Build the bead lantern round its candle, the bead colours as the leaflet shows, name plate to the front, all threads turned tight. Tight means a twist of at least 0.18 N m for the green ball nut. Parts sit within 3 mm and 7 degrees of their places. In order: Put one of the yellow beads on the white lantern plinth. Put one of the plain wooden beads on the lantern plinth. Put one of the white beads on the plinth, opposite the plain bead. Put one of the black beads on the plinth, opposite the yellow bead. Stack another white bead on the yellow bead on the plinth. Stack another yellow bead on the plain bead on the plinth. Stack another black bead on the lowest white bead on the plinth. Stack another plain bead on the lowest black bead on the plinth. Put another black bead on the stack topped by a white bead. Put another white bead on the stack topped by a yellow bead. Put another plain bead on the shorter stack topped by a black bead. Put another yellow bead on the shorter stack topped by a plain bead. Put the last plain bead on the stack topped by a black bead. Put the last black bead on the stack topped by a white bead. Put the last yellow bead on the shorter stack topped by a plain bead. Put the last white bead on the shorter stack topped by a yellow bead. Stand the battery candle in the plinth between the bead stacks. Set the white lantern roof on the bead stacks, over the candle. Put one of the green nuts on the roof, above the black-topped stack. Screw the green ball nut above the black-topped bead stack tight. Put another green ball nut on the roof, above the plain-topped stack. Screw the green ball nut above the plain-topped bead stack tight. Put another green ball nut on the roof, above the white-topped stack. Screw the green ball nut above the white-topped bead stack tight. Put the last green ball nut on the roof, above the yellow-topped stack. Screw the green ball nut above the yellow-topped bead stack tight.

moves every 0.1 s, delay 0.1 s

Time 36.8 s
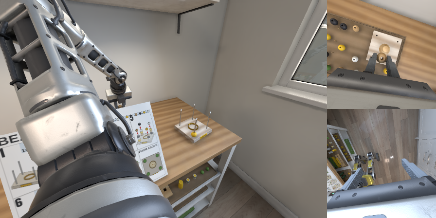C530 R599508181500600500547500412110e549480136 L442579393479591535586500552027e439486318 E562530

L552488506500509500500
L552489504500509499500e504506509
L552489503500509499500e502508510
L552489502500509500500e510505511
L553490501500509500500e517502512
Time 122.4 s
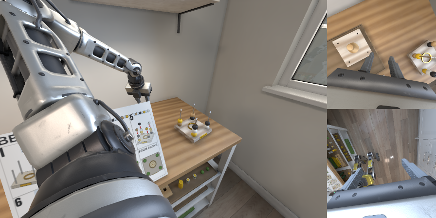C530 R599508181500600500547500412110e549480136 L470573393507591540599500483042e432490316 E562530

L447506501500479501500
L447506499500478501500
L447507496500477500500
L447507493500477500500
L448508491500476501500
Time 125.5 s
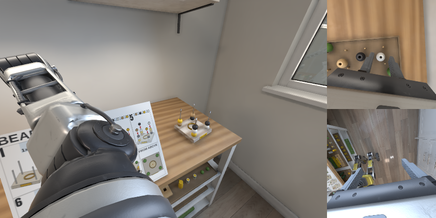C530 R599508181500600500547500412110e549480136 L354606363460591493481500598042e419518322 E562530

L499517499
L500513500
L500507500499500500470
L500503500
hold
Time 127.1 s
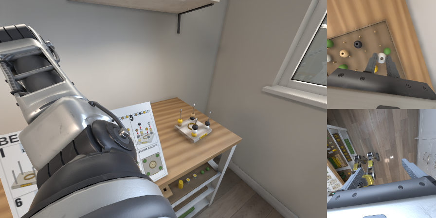C530 R599508181500600499547500412110e549480136 L373596372459591506516501599027e426501320 E562530

L547488523500524499500
L547488522500524499500
L548489521500523499500e507487494
L548489520501522500500e507488494
L549489518501521500500
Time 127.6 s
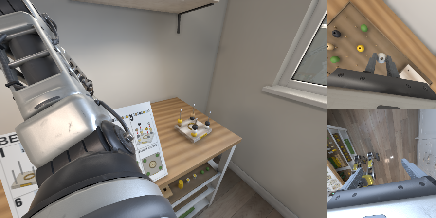C530 R599508181500600500547500412110e549480136 L397589383466591522554500584027e430493318 E562530

L550489516500520499500
L550489515500520499500
L550489513500519500500
L551490511500518500500
L552491510500517499500
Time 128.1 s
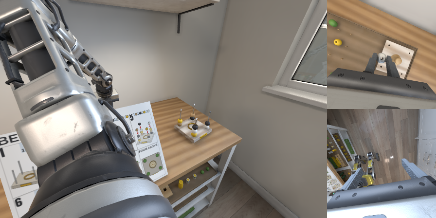C530 R599508181500600500547500412110e549480136 L428583392477591534584501555027e437487317 E562530

L552491509500516499500e504498502
L551491507500515500500
L552491505500515500500
L553491504500514500500
L553492503500513499500
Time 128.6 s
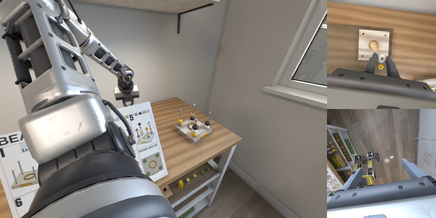C530 R599508181500600500547500412110e549480136 L454578395487591539595501531027e440485319 E562530

L552492502500512499500
L553492500500511500500
L553493498499510500500e509506512
L553494497500509499500e505510513
L552493497500509499500
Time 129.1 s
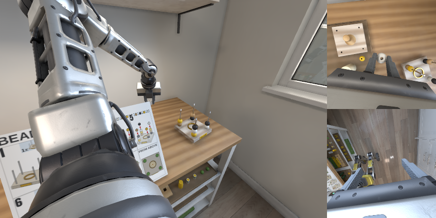C530 R599508181500600500547500412110e549480136 L483574395495591540600501510027e447486324 E562530

L553493496500508500500
L553493495500508500500
L552494495500508499500
L547496496500507499500
L540499496500506499500
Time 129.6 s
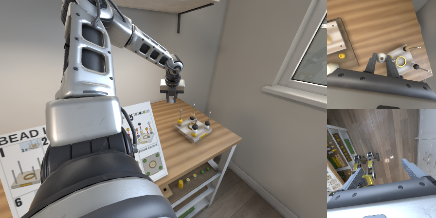C530 R599508181500600500547500412110e549480136 L512570393502591540600500494027e458488331 E562530

L528508497500504499500
L516516498500503500500
L507516500
L502512500
L500506500
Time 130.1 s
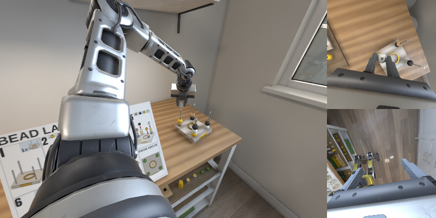C530 R599508181500600500547500412110e549480136 L523576392504591540599500488027e468490335 E562530

hold
hold
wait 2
L500504499
L500508499
L500512500
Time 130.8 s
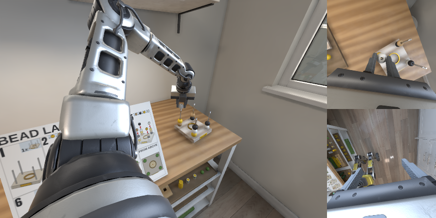C530 R599508181500600500547500412110e549480136 L523578392504591540599500488027e469491336 E562530

L500514500
L500522500
L500529500
L500529500
L500524500
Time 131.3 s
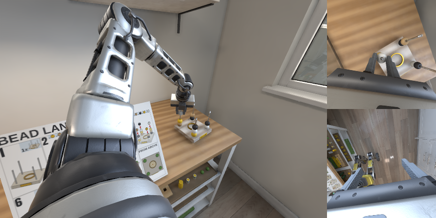C530 R599508181500600500547500412110e549480136 L523591392504592540599501489027e474495339 E562530

L500516500
L500509500
hold
L500501500
hold
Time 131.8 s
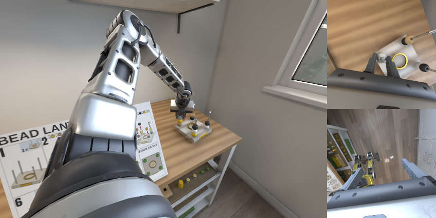C530 R599508181500600500547500412110e549480136 L523596392504591540599500488027e476497340 E562530

hold
L500501500500500500512
hold
hold
hold
L500496500
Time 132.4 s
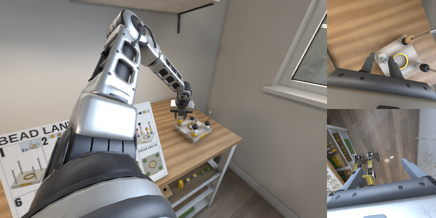C530 R599508181500600500547500412110e549480136 L523596392504591540599500488039e476497340 E562530

L500490500
L499480500500499500500
L497467501500497500500
L491461501500492500500
L483463502500485500500e480490491
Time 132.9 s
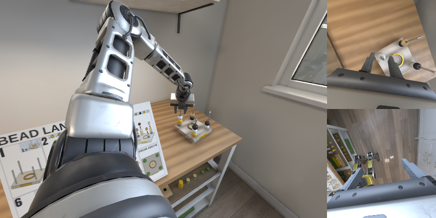C530 R599508181500600500547500412110e549480136 L522585392503591541600500492039e472494338 E562530

L475474504500478500503e485494494
L470488506500473500500e494495495
L469498506500472500500e494502501
L468505505500472500500e495506504
L467509505500471501500e501505503
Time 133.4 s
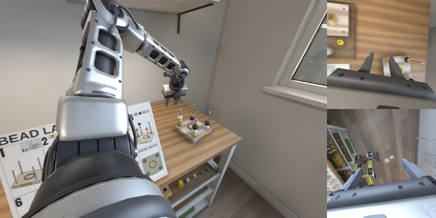C530 R599508181500600500547500412110e549480136 L507576394486591538593499537042e465491335 E562530

L468509505500471501500e504504503
L469509504500471500500
L468509503500472500500
L468509502500472500500
L469508500500471500500
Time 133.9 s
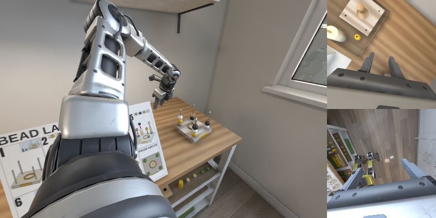C530 R599508181500600500547500412110e549480136 L489581396468591524559500581042e466493337 E562530

L469509498500471501500
L469509497500472501500
L469508495500472500500
L469508493500472500500
L470508492500472500500
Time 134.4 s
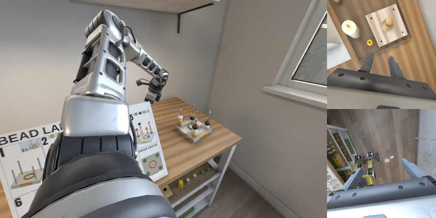C530 R599508181500600500547500412110e549480136 L470586394459591501502500600042e463498340 E562530

L471508490500472500500e495505502
L471508488500471500500e494504501
L470507486500471500500
L470507484499472500500
L471507482500472500500
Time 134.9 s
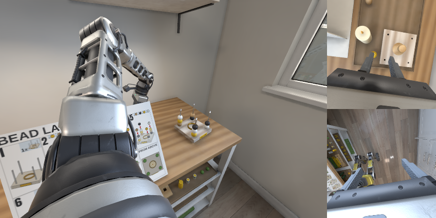C530 R599508181500600500547500412110e549480136 L455590388464592482454500589042e459500340 E562530

L472508480500472500500
L472507478500472500500
L472507476500472500500
L473506473499471500500
L473506471499471500500
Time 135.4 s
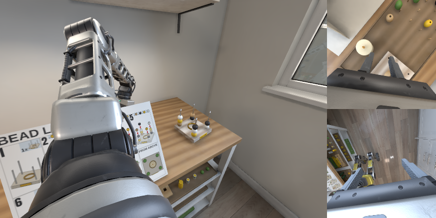C530 R599508181500600500547500412110e549480136 L440594376480592465414500551042e452500338 E562530

L473506468500472501500
L473506465500472501500e497492494
L474506463500472500500e504493497
L476505464500474500500e503495498
L479504467500477500500e501498499
